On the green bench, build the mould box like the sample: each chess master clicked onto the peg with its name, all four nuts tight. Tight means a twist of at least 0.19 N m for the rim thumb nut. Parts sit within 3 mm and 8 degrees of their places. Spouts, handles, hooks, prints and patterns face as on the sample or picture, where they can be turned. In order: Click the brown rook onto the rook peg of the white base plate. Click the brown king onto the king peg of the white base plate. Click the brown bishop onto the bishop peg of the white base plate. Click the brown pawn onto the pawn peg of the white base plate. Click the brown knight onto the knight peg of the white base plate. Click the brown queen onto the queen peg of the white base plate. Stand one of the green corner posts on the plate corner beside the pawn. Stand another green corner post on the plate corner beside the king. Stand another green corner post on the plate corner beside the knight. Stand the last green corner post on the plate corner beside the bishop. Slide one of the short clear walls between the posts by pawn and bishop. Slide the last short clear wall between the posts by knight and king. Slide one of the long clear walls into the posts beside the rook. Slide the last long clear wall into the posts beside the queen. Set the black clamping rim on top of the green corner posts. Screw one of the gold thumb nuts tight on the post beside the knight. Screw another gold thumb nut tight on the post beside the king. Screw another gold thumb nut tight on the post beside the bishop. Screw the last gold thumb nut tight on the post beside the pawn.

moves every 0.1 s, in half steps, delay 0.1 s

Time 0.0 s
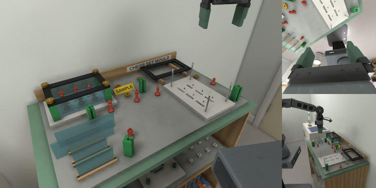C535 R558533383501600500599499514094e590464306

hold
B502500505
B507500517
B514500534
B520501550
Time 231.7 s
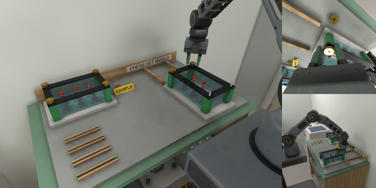C535 R562591439499600498599501488034e573491372

R500500500501390503500
R500500500501390503500
R500500500502390501500
R500500500502388501500
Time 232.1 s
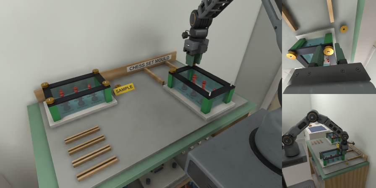C535 R562591439499600497576503565034e573492372

R500500500503390502500
R500500500502390504500
R500500500501390503500
R500500500502390501500
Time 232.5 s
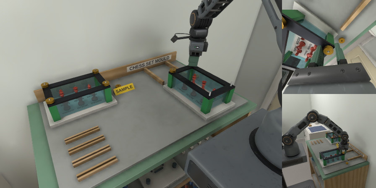C535 R562591439498600497502503600034e573492372

R500500500503390502500
R500500500503390502500
R500500500502390501500
R500500500502396501500
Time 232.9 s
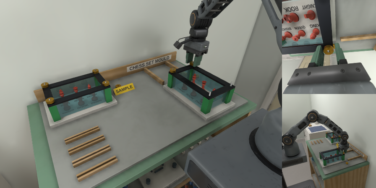C535 R562591439499600498427501568034e573492372

R500500500502436501500
R501500498500478500500
hold
R500500500
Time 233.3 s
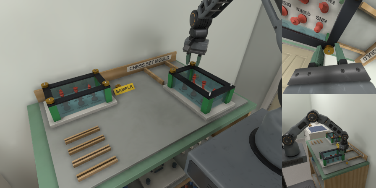C535 R562591439499600498410500545034e573492372

R500500500500500500488
hold
hold
hold
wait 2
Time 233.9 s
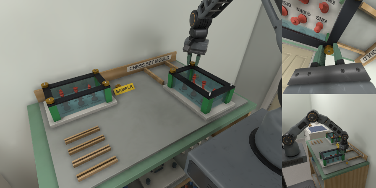C535 R562591439499600498410500545026e573492372

R500500500500508500500
R500500500500548500496
R500500500498588499500
R500500500498606499500
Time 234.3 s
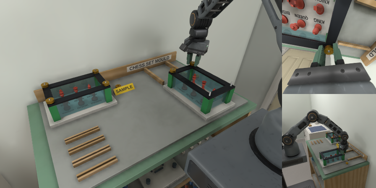C535 R562592439498600498431500572025e573491372

R500500500497610498500
R500500500497610498500
R499500502497610498500
R499500502497610498500
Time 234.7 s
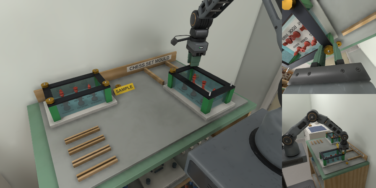C535 R562592439498600498507502600025e573491372

R499500502497610498500
R499500502497610498500
R499500502497610498500
R501500503497610498500
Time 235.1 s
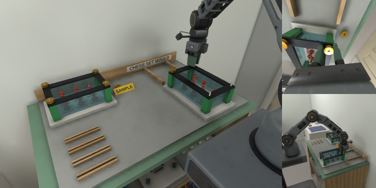C535 R562592439499600498579502562025e573491372

R500500504497610498500
R500500504498612499500
R500500504498612499500
R501500503499610497500
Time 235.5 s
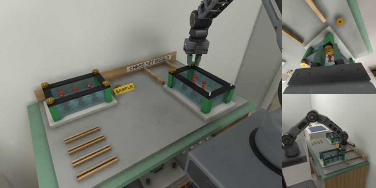C535 R562592439498600497598501482025e573491372

R502500504499610497500
R502500504498610496500
R502500504498610496500
R502500504498610496500
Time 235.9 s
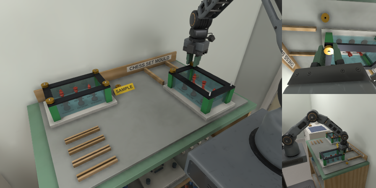C535 R561592439498600498553499415025e573491372

R502500504498610496500
R503500502498610496500
R503500502498612496500
R502500501497612498500
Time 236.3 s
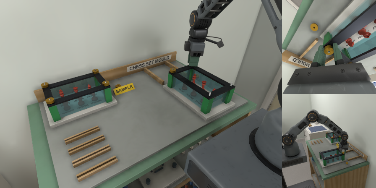C535 R561592439499600498472498404025e573491372

R502500501497610498500
R502500501497610498500
R502500501497602498500
R502500501498564499500
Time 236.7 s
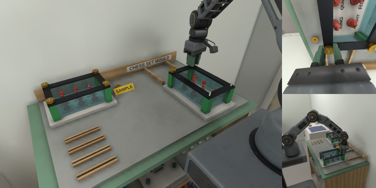C535 R561592439498600498411497454025e573492372

hold
R502500501500504500500
hold
hold
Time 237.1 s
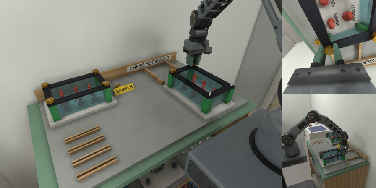C535 R561592439498600498407498464025e573492372

R502500501500498500510
R502500501500498500509
hold
hold
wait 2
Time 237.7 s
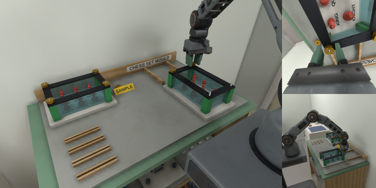C535 R562592439498600498407498463035e573492372

R500500500500492500500
R500500500500454500500
R500500500502412501500
R500500500502394501500
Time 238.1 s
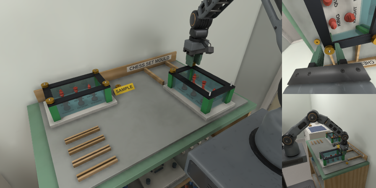C535 R562592439499600498419497442034e573492372

R501500498502390501500
R500500500501390503500
R500500500502390504500
R500500500502390504500
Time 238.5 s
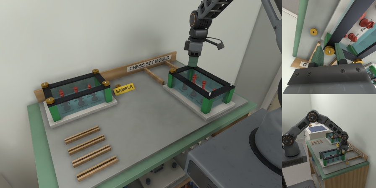C535 R562592439499600497488497401034e573492372

R500500500502390501500
R500500500502388501500
R500500500502388501500
R500498500502390504500
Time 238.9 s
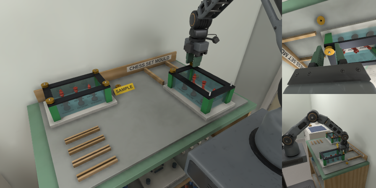C535 R562592439499600497566499425034e573492372

R500500500502390504500
R500500500502390501500
R500500500502390501500
R500500500502390501500
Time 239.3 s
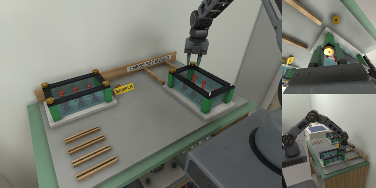C535 R562592439499600498600501499034e573492372

R500500500502390501500
R500500500501390503500
R500500500501390503500
R500500500503390502500
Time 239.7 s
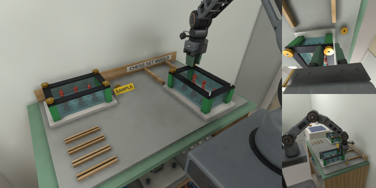C535 R562592439499600497568503573034e573492372

R500500500503390502500
R500500500502390501500
R500500500502390501500
R500500500501388503500
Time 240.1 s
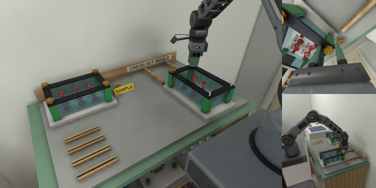C535 R562592439499600498492502600034e573492372

R500500500501390503500
R500500500503390502500
R500500500503396502500
R500498500502436501500
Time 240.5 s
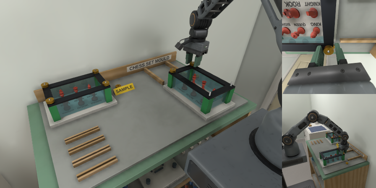C535 R562592439499600498421500561034e573492372

R500500500500478500500
hold
hold
R500500500500502500488
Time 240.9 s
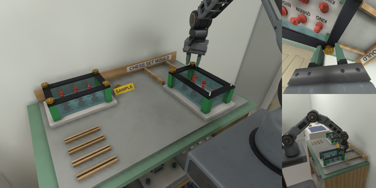C535 R562592439499600498410500545034e573492372

hold
R501500498500500500500
hold
hold
